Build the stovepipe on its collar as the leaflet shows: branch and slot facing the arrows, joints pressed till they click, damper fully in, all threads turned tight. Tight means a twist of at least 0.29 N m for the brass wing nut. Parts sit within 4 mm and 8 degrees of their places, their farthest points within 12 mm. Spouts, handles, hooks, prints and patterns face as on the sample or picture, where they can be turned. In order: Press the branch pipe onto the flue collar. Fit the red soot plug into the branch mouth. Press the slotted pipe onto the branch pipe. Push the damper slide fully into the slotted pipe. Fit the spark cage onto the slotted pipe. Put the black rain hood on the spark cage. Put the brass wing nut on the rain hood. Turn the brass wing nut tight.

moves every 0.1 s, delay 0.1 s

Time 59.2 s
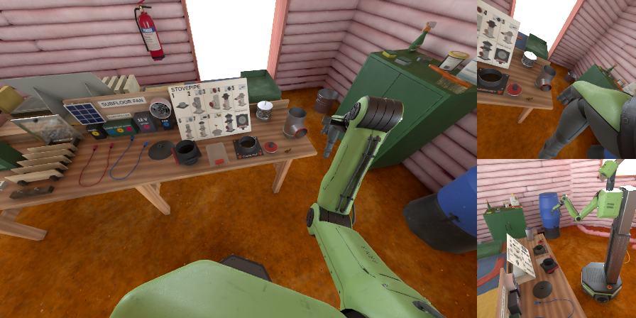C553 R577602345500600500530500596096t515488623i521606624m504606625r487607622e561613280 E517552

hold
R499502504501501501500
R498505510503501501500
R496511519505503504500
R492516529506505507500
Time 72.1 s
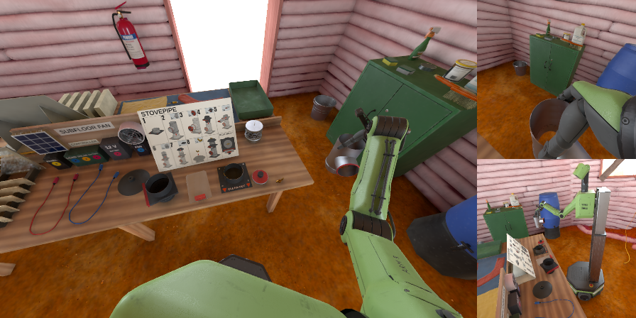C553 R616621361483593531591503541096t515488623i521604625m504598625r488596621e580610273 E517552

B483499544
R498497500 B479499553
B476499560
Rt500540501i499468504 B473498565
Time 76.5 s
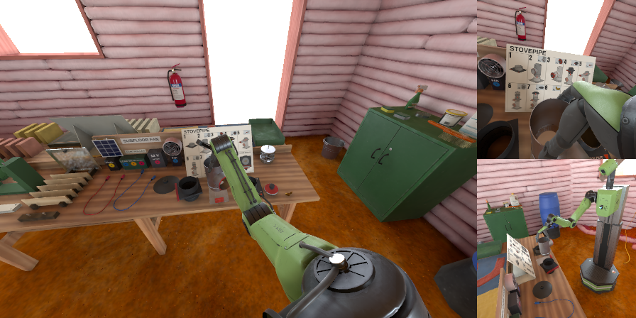C539 R472626400465593506526503597096t514487622i521604625m504598626r488596621e517615316 E466538

Rt501538502m500480499
R503498500500501500500
R509498502500503500500
R518498505500506500500
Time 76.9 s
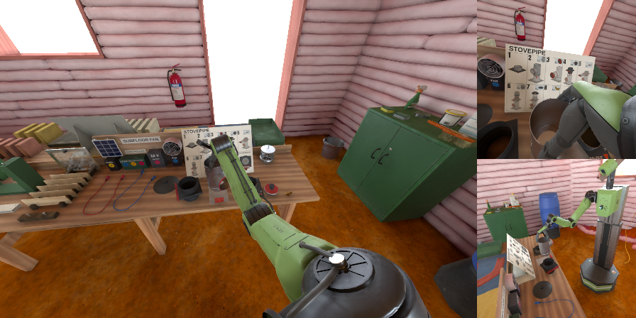C539 R473626400465593507527503596096t515487622i521604625m504597626r488596621e518615317 E466538

R531498509500511500500
R541498512500515501500
R549498514500517501500
R552497514501518501500i500464504
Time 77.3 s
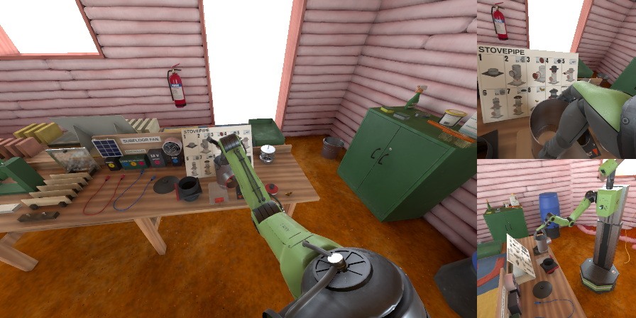C539 R489626405465593514546504589096t515487622i521604625m504597626r488596621e527615319 E466538

R553497513501519501500
R551497512502518501500
R546500510502516501500
R537503507502512501500
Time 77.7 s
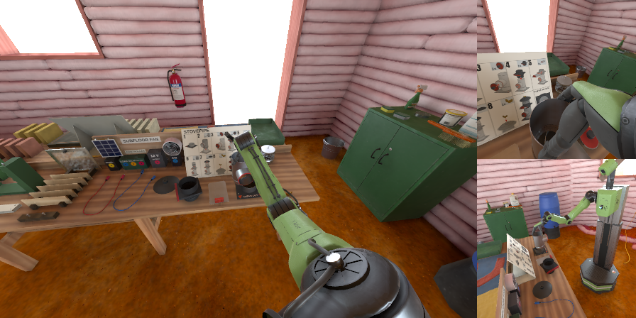C539 R507626411468592524565503576096t515487622i522604625m504597626r488596621e537613320 E466538

R524507504501508500500
R513509501501504500500
R506508500
R502504499500501500500
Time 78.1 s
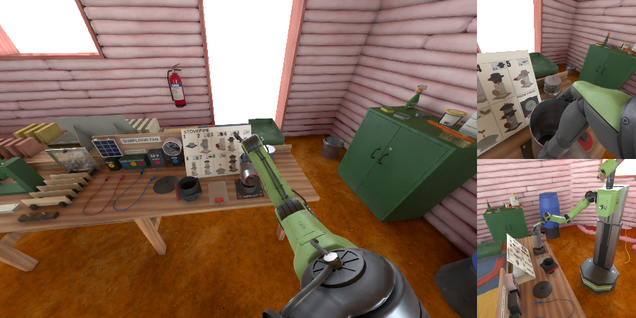C539 R517630413470591529572502569096t515487622i522604625m504597626r488596621e544614319 E466538

R500501499
hold
hold
hold
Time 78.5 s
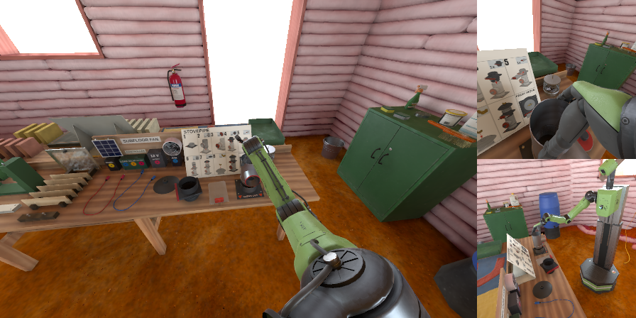C539 R517631413470591529573502568096t515487622i522604625m504597626r488596621e544614319 E466538

hold
hold
R499497499i498463504m500481499
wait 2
R499497499500500500500
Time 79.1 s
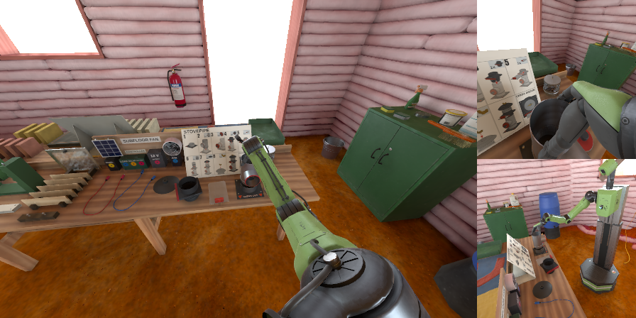C539 R517631413470591529573502569096t515487622i521604625m504597626r488596621e544614319 E466538

hold
R499499499
R499502499
R499505499
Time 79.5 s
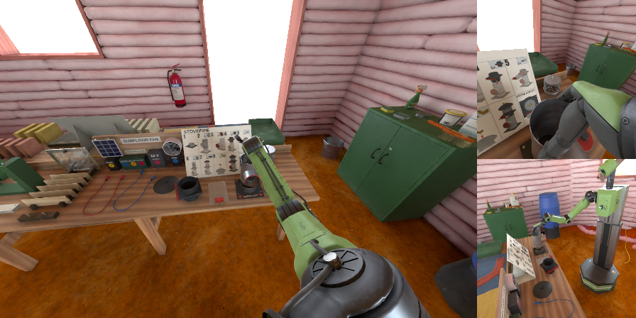C539 R517632413470591529573502569096t515487622i521604625m504597626r488596621e544614319 E466538

R500506499
R500506499500500500500
R500506499
R499504499
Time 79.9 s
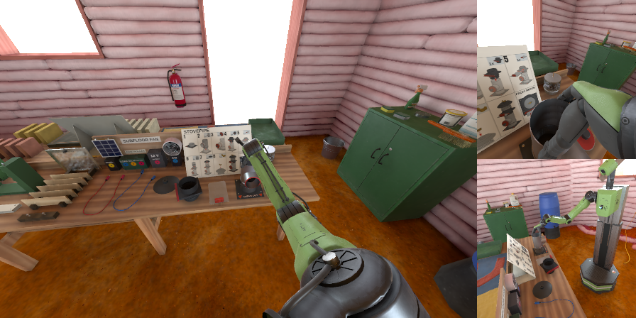C539 R517635413470591529573503569096t515487622i521604625m504597626r488596621e544615318 E466538

hold
R499498499500500500500
R500498499
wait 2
R499501500
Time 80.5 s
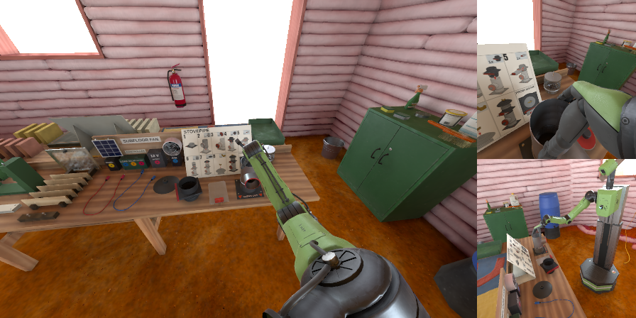C539 R517636413469591529572503569096t515487622i521604625m504597626r488596621e544615317 E466538

R500505500
R500509499499500501500
R500511499
R500513499
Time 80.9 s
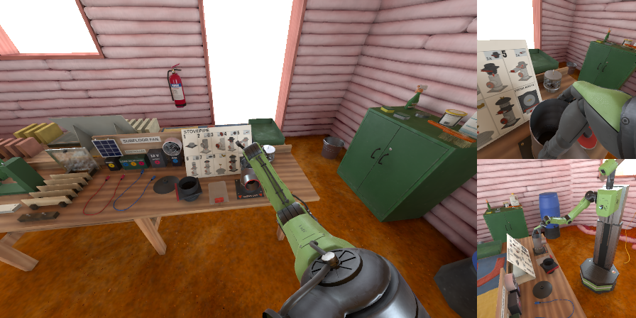C539 R517640413469591528573503569096t515487622i521604625m504597626r488596621e544616316 E466538

R500513499500500501500
R501517499
R501523500498500501500
R501527500
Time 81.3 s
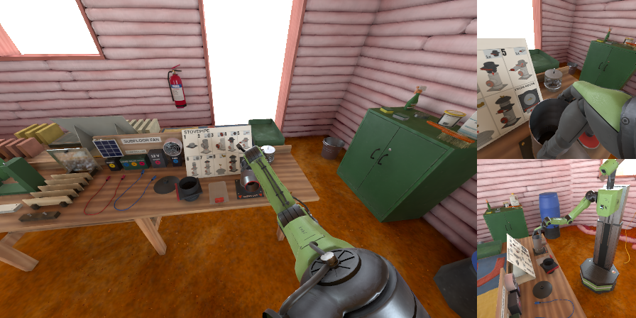C538 R517642415467589531572503569096t518487623i522604625m504597626r488596621e545617318 E466538

R502530500t499547500i498471504m500484498
R502530501
hold
hold
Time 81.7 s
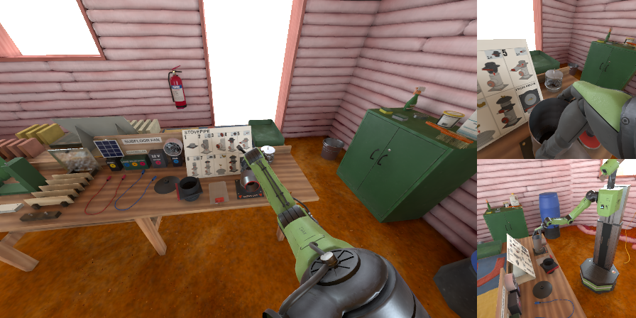C538 R517642416467589532572502570096t520488623i523605624m505597625r488596621e545617318 E466538

R502520502
R501510501495501499500
R501500501496501499500
R500492501
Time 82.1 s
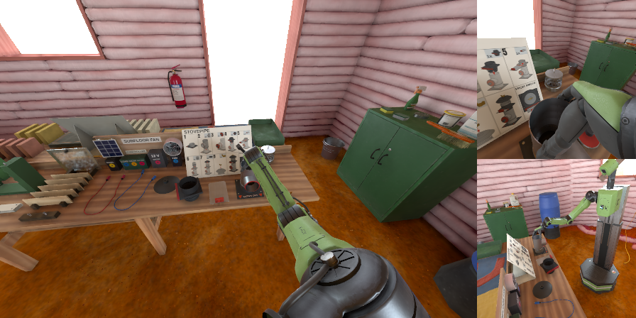C539 R517642414468590530572503569096t518488623i522605624m505598625r488596621e545617317 E466538

R500491500
hold
R501492500500500500500t502546500
hold
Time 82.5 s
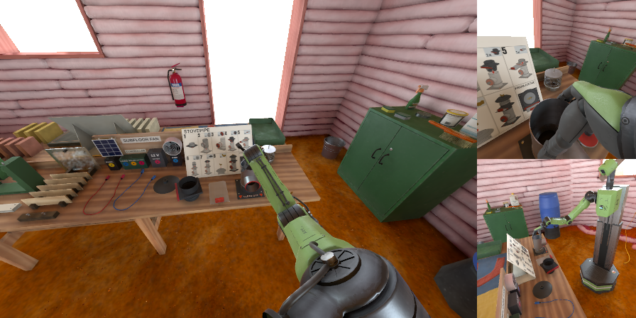C539 R518641412469591528572503569096t517488623i521605624m504598625r488596621e546617315 E466538

hold
R499496500t500537503i499478505m500488500
R499498499500500501500t500512502i500493502m500496500
R499499499t500499500i500501500m500501500r500501500
Rt499498500i500503499m500502500r500503500
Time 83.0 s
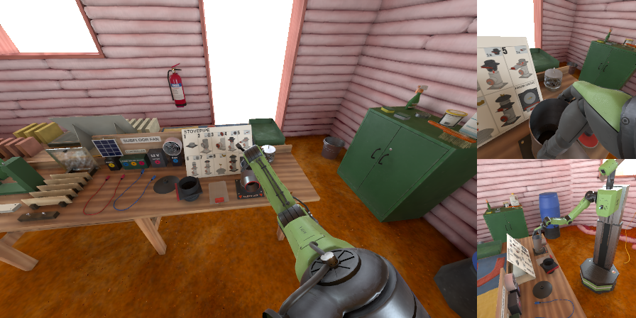C539 R517641413469591529572503569096t518487623i522605624m505599625r488596621e545617316 E466538

R498498499t499498500i499504499m500503500r500504500
Rt500499500i499505498m500504500r500505500
Rt499494496i500512493m500514496r500516496
Rt499494496i500508495
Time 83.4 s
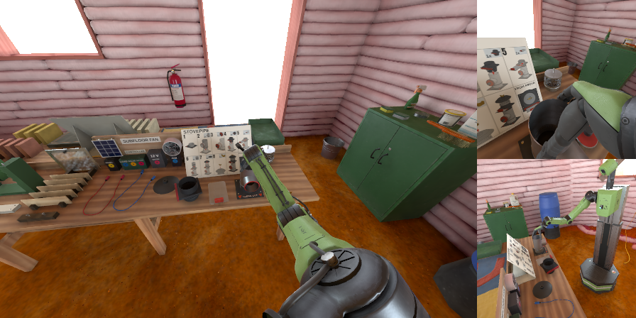C539 R517641413468590529572503569096t517483621i521609623m504603625r488601621e544617316 E466538

R498497500t498497498i500504498
R498491500i500500499
R499483500500500499500i500501499
R501478500i500501498
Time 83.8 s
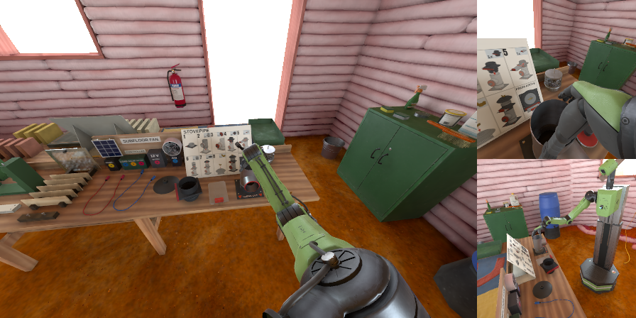C539 R516638413469591528572503569096t515479619i521611622m504614621r488614618e544616317 E466538

R501475500501500499500t500501500i500503498
R500476500i500503497
R500480500500501499500
R500487499t500501500
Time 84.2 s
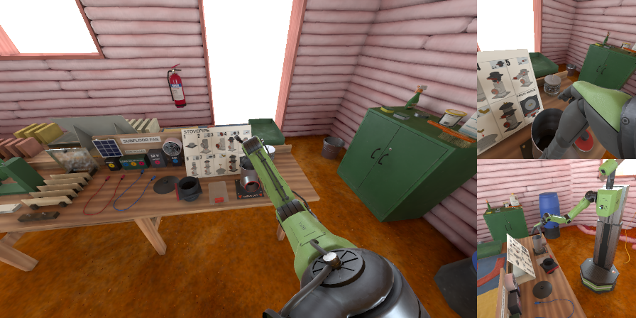C539 R516628413470591529572502569096t515480619i521611622m504614621r488614618e544613320 E466538

R500494500
R500498500500500500500i500501500
hold
hold
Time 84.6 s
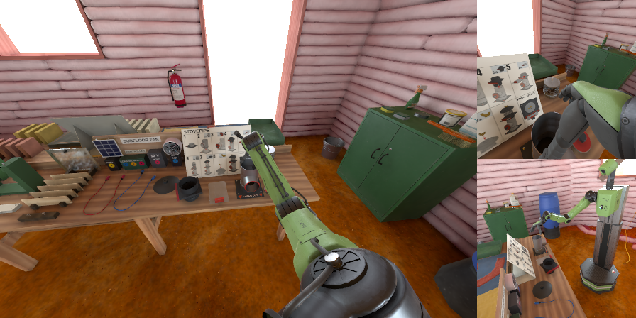C539 R517626413470591529573502568096t515480619i521613620m504614621r488614618e543612320 E466538

hold
hold
R500501500
hold
R500501500
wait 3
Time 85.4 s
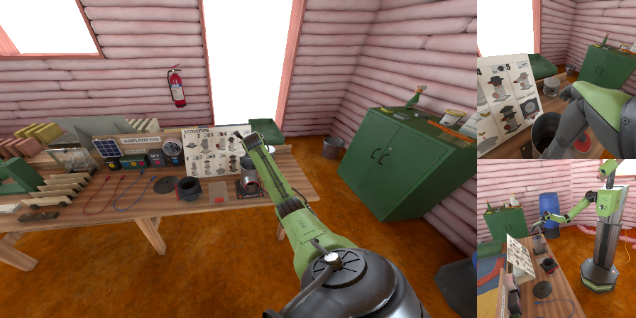C539 R517626413470591529573502569096t515480619i521613620m504614621r488614618e544612320 E466538

Rt500501500i501499501m500499500r500498500
Rt500503501i502497502m500497501r500477503
Rt500505503i502494504m501495503r500445491
Rt500507504i502494504m502494504r502432461
Rm502495503r502455451
Rt500503501r502483464
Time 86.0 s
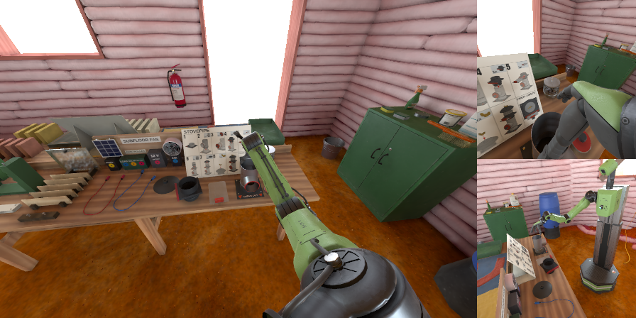C539 R517626413470591529573502569096t515486622i523608624m506609625r489547594e544612320 E466538

Rr501497487
Rr501499494
Rr500500495
hold
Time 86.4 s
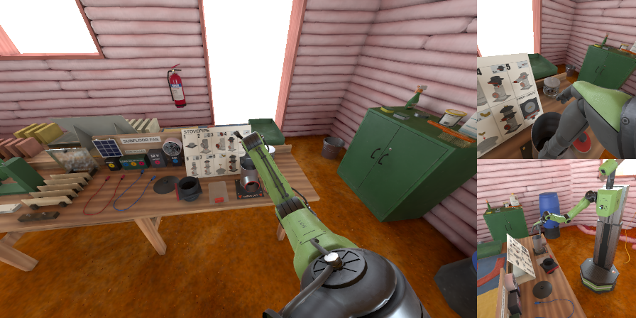C539 R517626413470591529573502569096t515488623i524605625m507607625r490540569e544612320 E466538

R502500499t500512502i500493501m500493500
R506500496500500498500t500518502i500488501m500488500
R513501492501500496500t500516501i500490500m500488500
R522503487502501494500t500511500i500495499m500488500
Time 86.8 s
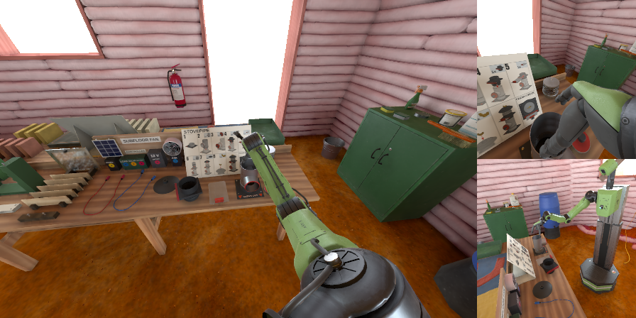C539 R519626412472591529573500569080t515501625i523594627m507597625r490540566e546613319 E466538

R530508483502502493500t500512500i500493499m500488500
R534514482502503493500t500507500i500490500m500488500
R535521484503505495500t500506500i500490500m500489500
R532529488504506499500t500503500i500491500m500495500
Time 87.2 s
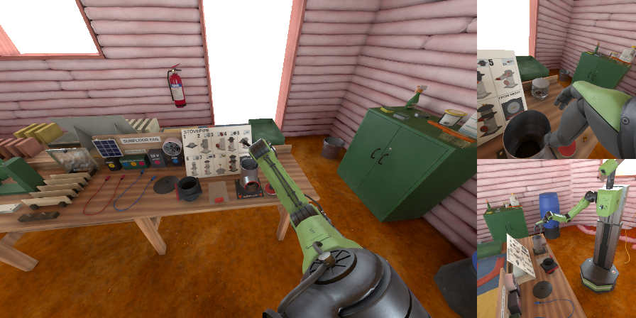C539 R532631405482593533575491566055t515513625i523584626m507583625r490540566e560616312 E466538

R529535493504507502500i500496500m500496500
R526540498504508506500t500501500i500499500
R522542500504509509500t500512498i500495499m500492498r500500498
R518539501504509510500t500502500i500498500m500498500r501500500
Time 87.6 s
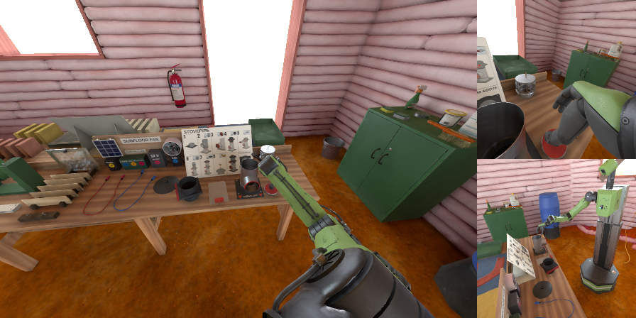C539 R542644403483590540581490558048t515516625i523579626m506578625r490540566e568617306 E466538

R514533500503508509500t500498500m500502500r500500501
R509524499502506507500r500500501
R504514499501503504500i500501500
R502506500501501502500
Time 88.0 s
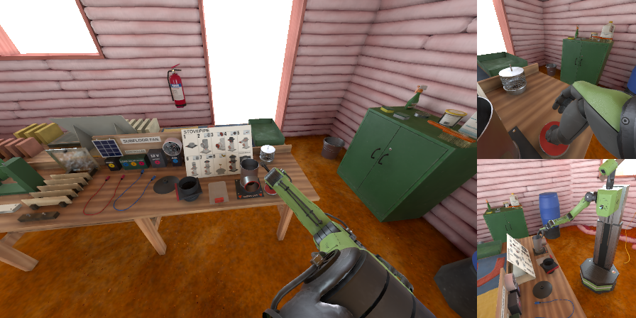C539 R548659404476585547588499548045t515517624i523577626m507577625r490540566e570619301 E466538

hold
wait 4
R499499500
hold
hold
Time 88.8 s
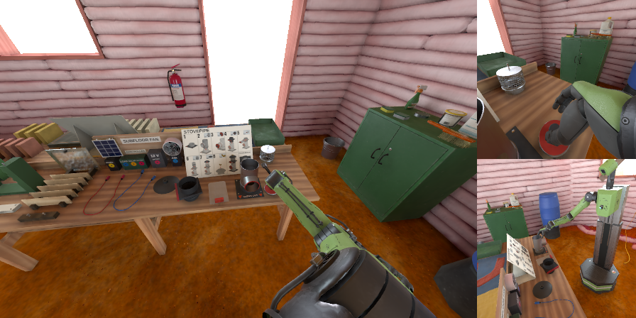C539 R549659404475585547588500547046t515516624i524577626m507578625r490540566e570619301 E466538

hold
R500505500500499500500
R500510500500498500500
R500517499499496500500
R500522499499494500500
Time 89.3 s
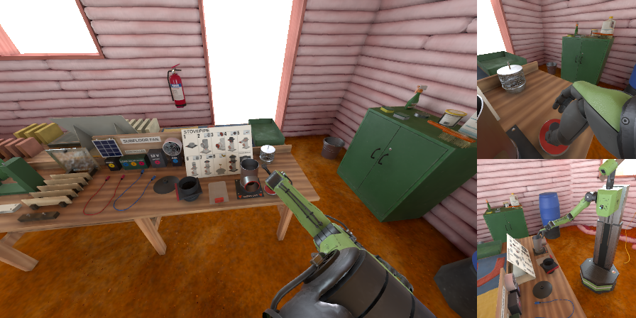C539 R549662404474585546587500549046t515516624i524577626m507578625r490540566e570620301 E466538

R500521499500494500500
R501517500500495500500
R501512500500497500500
R500508500500498500500
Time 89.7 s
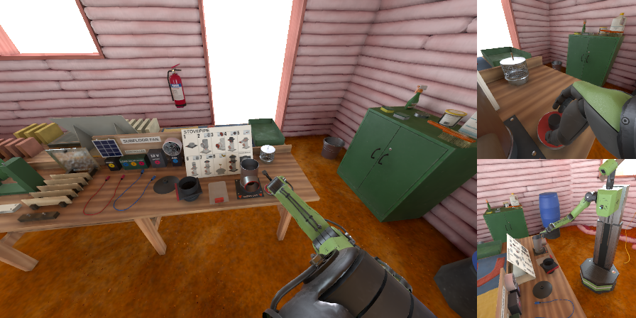C539 R549671403471585544583500556046t515516624i524577626m507578625r490540566e569622299 E466538

R500504499
hold
hold
hold
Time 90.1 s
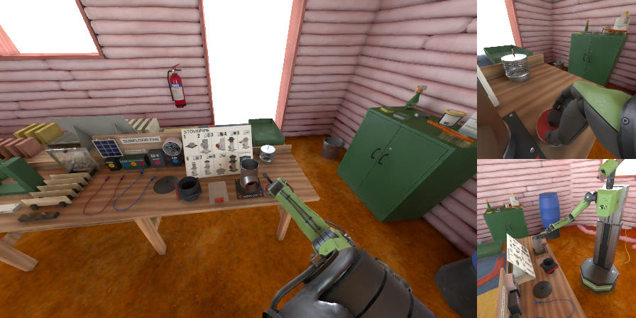C539 R549672403470585543582500557046t515516624i524577626m507578625r490540566e569622299 E466538

Rt500505500i500495500m500496500
Rm500495500
Rt500505500i500494500m500495500
Rt500504500i500494500m500495500
Rt500504500i500494500m500495500
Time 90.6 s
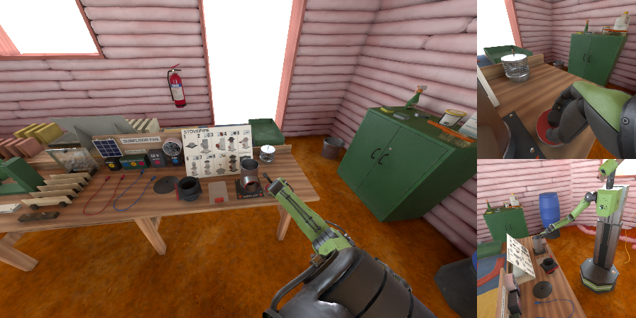C539 R549672403470585543582500557036t515521624i524571626m506572625r490540566e569622299 E466538

Rt500504500i500494500m500495500
Rt500504500i500494500m500495500
Rt500504500i500499499m500495500
Rt500504500m500495500
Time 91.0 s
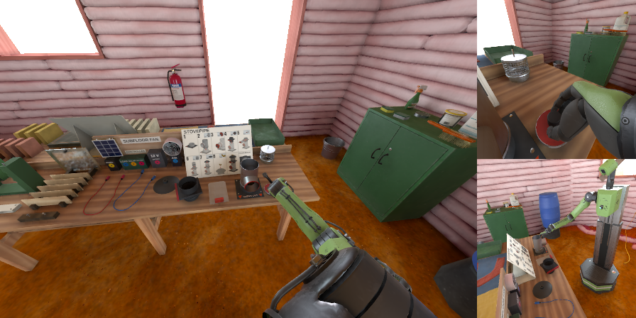C539 R549672403470585543582500557025t515525625i524565626m506566625r490540566e569622299 E466538

Rt500504499i500496499m500499499
Rt501512497i499491499m500495498r500500498
Rt501517495i499489498m499493497r500500497
Rr500500497
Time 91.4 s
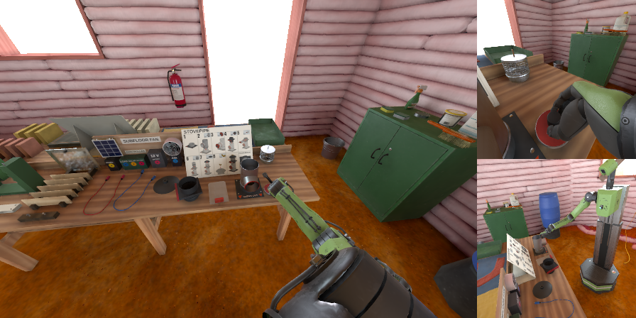C539 R549672403470585543582500557023t515527624i524564626m507565625r490540565e569622299 E466538

Rt501517495i499490497m499492497r500500497
Rt502517495i498490497r500500497
Rr500500497
hold
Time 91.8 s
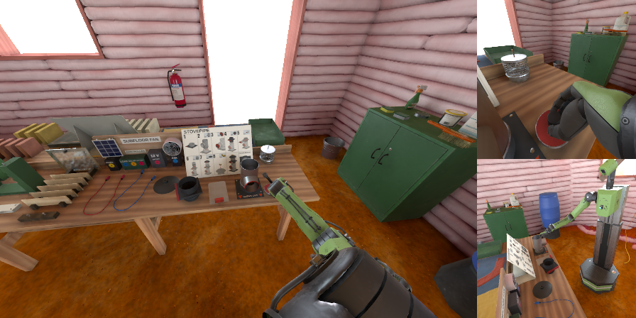C539 R549672403470585544582500557022t515527624i524564626m506565625r490540562e569622299 E466538

Rm500492497r500501497
hold
hold
R500501500r500501498
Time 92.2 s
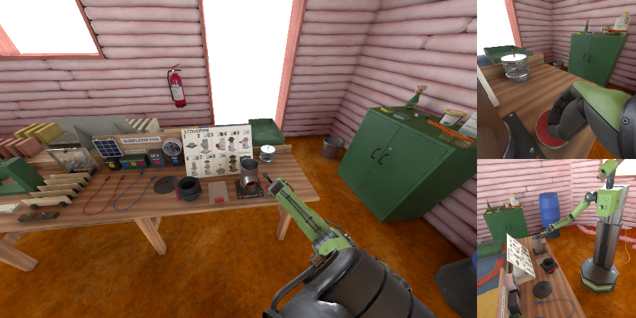C539 R549672403470585544582500557022t515527624i524564626m506564625r490542557e569622299 E466538

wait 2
R500495500500501500500
R500488500500503500500
R499478500501504500500
R498472500501505499500i498489496r500501499
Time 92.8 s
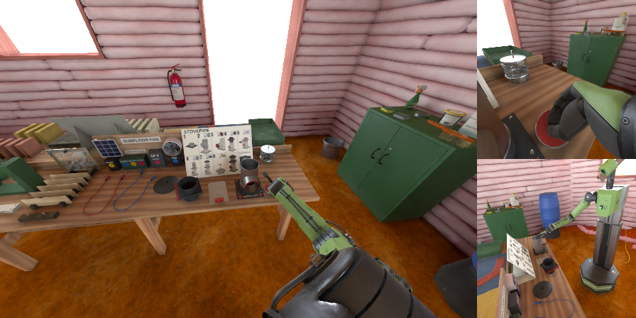C539 R549670403471585544583500555022t515527624i524564626m506564625r490542556e569622299 E466538

R499474499501504499500t503519494i498488496m500491497
R499482499500503500500t503522493i498487496
R500491500500502500500t503523493m500490496
Ri498487496
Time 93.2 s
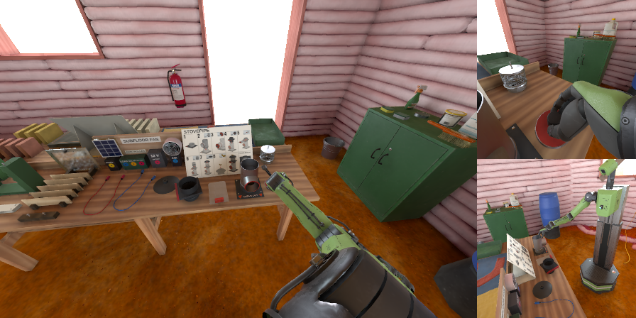C539 R549660403475585547587499550022t515527624i524564626m506564625r490543555e571619301 E466538

R500499500
hold
hold
R499499498499497497500
R500499496498494494500
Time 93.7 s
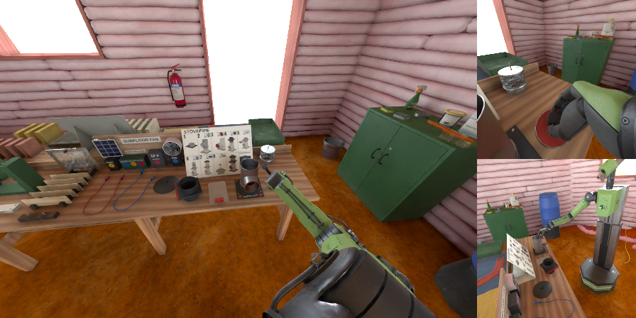C539 R549660403475585547587498550021t515527624i523563626m506564625r490543555e571619301 E466538

R500499493496491490500
R500500491494487486500
R500500489493483483500
R500500488492481482500
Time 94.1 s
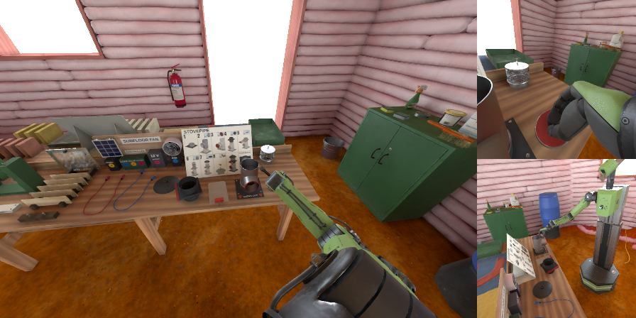C539 R549660400483591537577489563021t515527624i523563626m506564625r490543555e574619299 E466538

R499501486492481481500
R498501486491481481500
R497501486491480481500
R497501486491480481500
